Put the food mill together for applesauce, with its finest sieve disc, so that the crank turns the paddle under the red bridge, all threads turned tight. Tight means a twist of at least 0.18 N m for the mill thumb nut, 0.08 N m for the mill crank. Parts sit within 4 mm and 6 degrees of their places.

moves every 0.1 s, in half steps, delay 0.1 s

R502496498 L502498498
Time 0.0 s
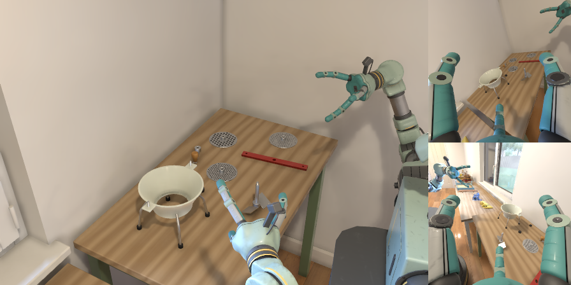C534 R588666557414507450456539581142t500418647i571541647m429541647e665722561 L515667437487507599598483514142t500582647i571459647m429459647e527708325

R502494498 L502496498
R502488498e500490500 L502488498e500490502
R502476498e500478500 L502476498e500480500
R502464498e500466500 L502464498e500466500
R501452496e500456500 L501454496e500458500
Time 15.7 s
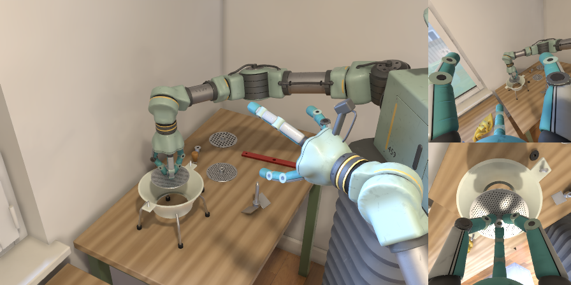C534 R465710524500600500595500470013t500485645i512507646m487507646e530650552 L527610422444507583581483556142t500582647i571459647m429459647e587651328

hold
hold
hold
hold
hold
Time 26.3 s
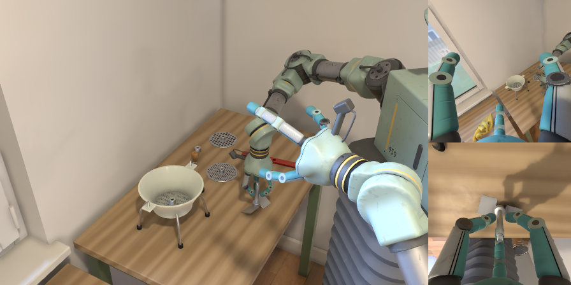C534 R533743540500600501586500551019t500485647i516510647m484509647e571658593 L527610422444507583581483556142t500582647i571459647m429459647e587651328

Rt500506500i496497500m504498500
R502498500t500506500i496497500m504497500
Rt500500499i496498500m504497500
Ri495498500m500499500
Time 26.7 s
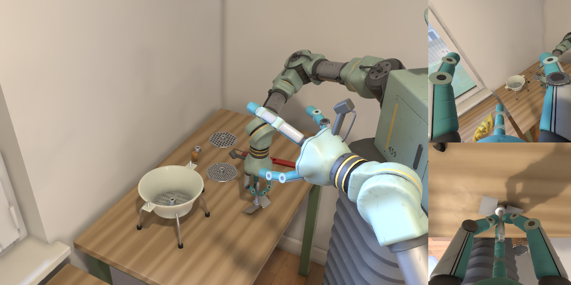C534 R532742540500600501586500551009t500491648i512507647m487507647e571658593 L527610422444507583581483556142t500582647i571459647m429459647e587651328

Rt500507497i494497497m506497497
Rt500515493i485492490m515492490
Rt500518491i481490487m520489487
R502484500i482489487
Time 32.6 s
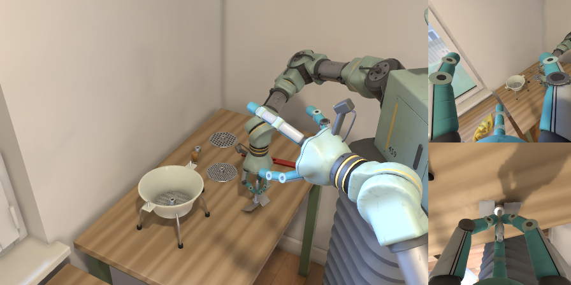C534 R533743543500600500598500520007t500489646i510506646m490506646e573658594 L527610422444507583581483556142t500582647i571459647m429459647e587651328

hold
hold
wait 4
R502472498
R500446498
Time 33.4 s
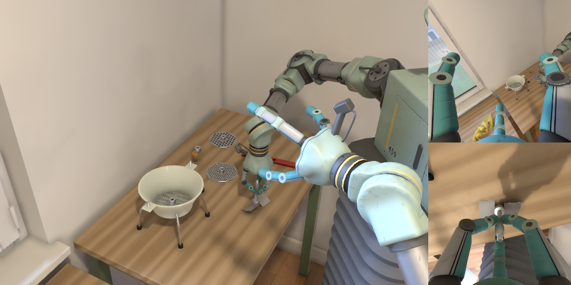C534 R533743542500600500598500520006t500489646i510506646m490505646e573658594 L527610422444507583581483556142t500582647i571459647m429459647e587651328

R491418495500502500500
R479402493
R453394485500506500500t500516491i479489485m520489487
R430392481500510500500t500518490i476487483m522488485
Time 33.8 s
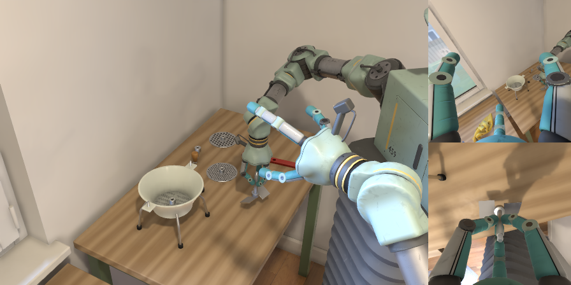C534 R531732542500600500598500519006t500489646i510506646m490505646e573654595 L527610422444507583581483556142t500582647i571459647m429459647e587651328

R413392475500512500500t500520488i474486480m525486482
R407394474500512500500
R407394472500512500500
R407396472500512500500
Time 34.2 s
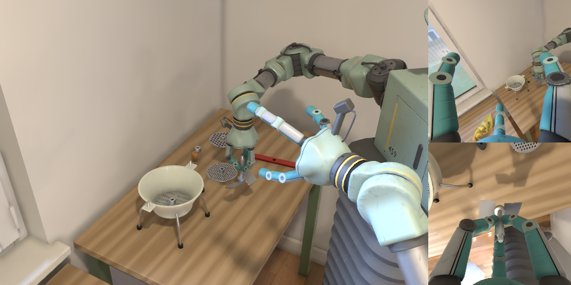C534 R517714538500600500599500513005t500490646i509506646m490506646e564650591 L527610422444507583581483556142t500582647i571459647m429459647e587651328

R400404471500514500500
R390420469500514500500
R379444466500516500500
R371468464500516500500
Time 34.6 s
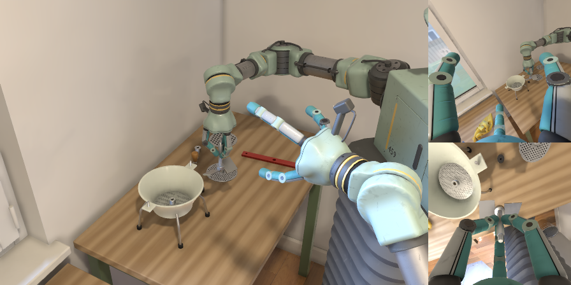C534 R500698534501600500600499505005t500490646i509506646m490506646e551645582 L527610422444507583581483556142t500582647i571459647m429459647e587651328

R367488464502518502500
R371500464502518502500
R386504469502516502500
R409504474500512502500
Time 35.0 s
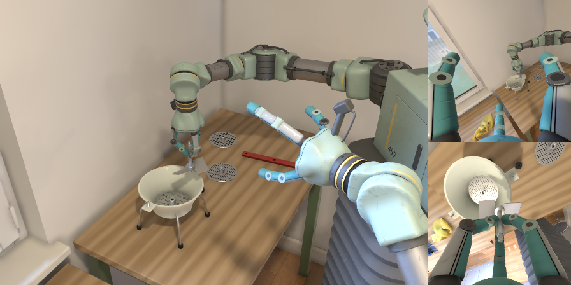C534 R477695527501600500600499495005t500490646i509506646m490506646e536642565 L527610422444507583581483556142t500582647i571459647m429459647e587651328

R445502486
R477500494m524487482
R496498501
hold
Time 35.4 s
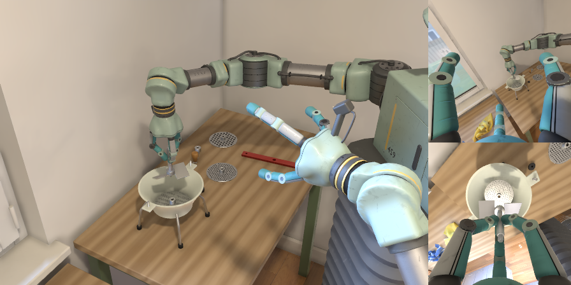C534 R465696524501600500599499490005t500490646i509506646m490506646e529641553 L527610422444507583581483556142t500582647i571459647m429459647e587651328

R502498502500500502500
hold
hold
R504496499
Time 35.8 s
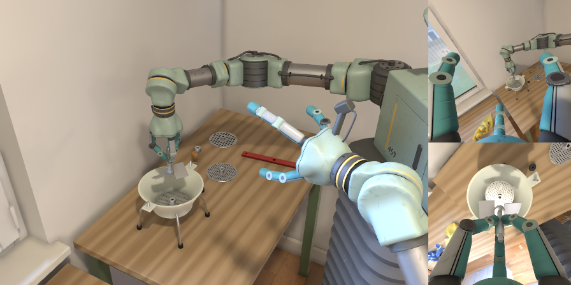C534 R465696524500600500600500490005t500490645i509506646m490506646e529641553 L527610422444507583581483556142t500582647i571459647m429459647e587651328

hold
hold
hold
R504524501
R505554503502500498500
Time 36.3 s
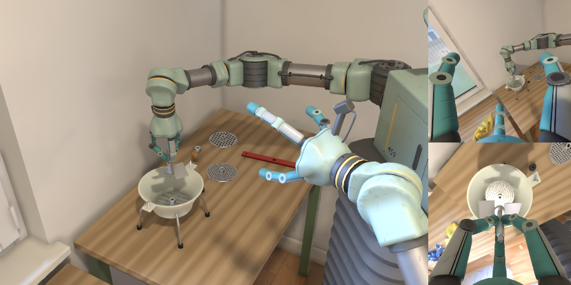C534 R465696524500600500600500490005t500490645i509506646m490506646e529641553 L527610422444507583581483556142t500582647i571459647m429459647e587651328

R505584503
R504592501m525488483
R504586501
R504570501
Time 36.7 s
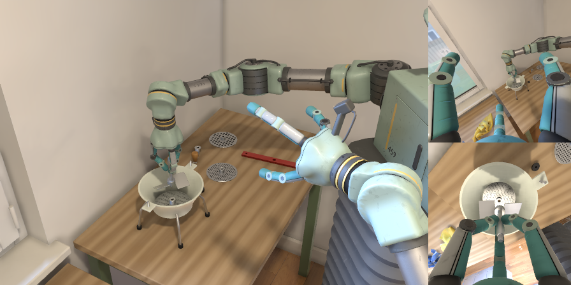C534 R465708524502600501599498490005t500490645i509506646m490506646e529647552 L527610422444507583581483556142t500582647i571459647m429459647e587651328

R504542499
R504518499
hold
hold
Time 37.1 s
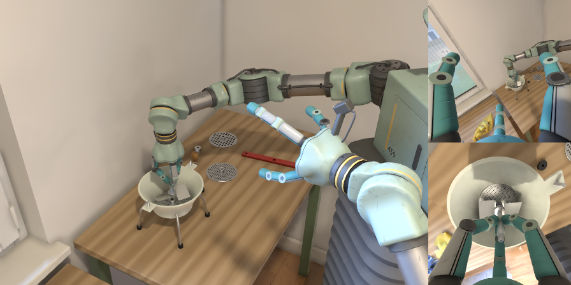C534 R465718524502600501599499490005t500490645i509506646m490506646e530653550 L527610422444507583581483556142t500582647i571459647m429459647e587651328

hold
R502500502
R502502502
R504506499
R504506499
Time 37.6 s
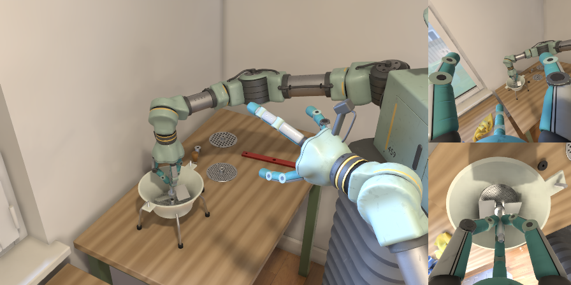C534 R465718524501600501599499490005t500490645i509506646m490506646e530653550 L527610422444507583581483556142t500582647i571459647m429459647e587651328

R504508499
R502508500
R504508499
R504508499
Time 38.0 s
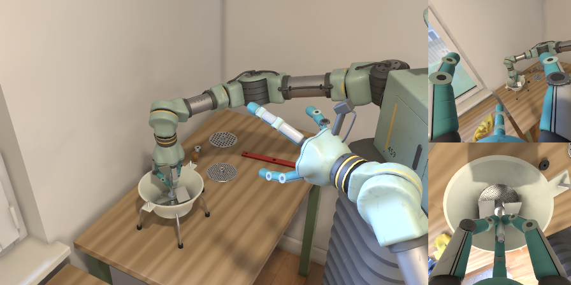C534 R465720524501600501599499490005t500490645i509506646m490506646e530654550 L527610422444507583581483556142t500582647i571459647m429459647e587651328

R504508501i473486480
R502508502
R502506502
R504504499
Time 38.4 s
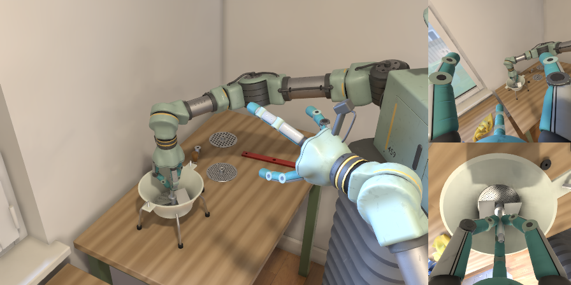C534 R465722524501600501599499490005t500491645i509507646m490506646e530655549 L527610422444507583581483556142t500582647i571459647m429459647e587651328

R504496499
hold
hold
hold
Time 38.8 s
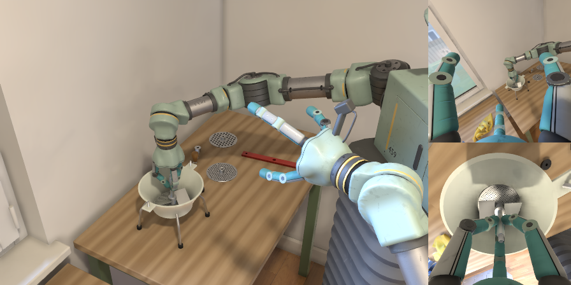C534 R465722524501600501599499490005t500491645i509507646m490506646e530655549 L527610422444507583581483556142t500582647i571459647m429459647e587651328

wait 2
R504498501t500516490i477488483m521489486
Rt500507496i489495494m510495495
Rt500499500i501500500m499500500
Rt500498500i501501500m499501500
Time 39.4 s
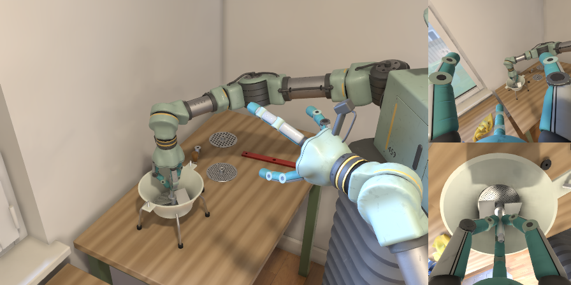C534 R465722524501600501599499490007t500490646i510507647m490506646e530655549 L527610422444507583581483556142t500582647i571459647m429459647e587651328

Rt500497500i502501500m498501500
Rt500497500i503502500m497502500
Rt500489501i510505500m491506500
Rt500482501i516509500m484509500
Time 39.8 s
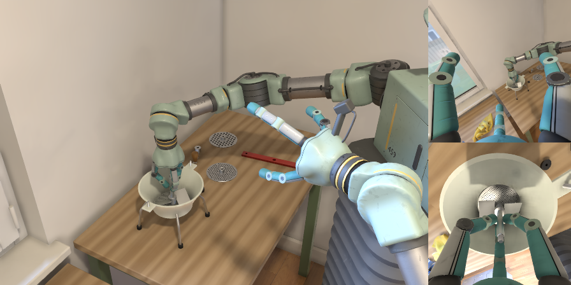C534 R465722524501600501599499490014t500486646i513509647m487508646e530655549 L527610422444507583581483556142t500582647i571459647m429459647e587651328

Rt500482500i516508500m485509500
Rt500488500
hold
Rm498501500
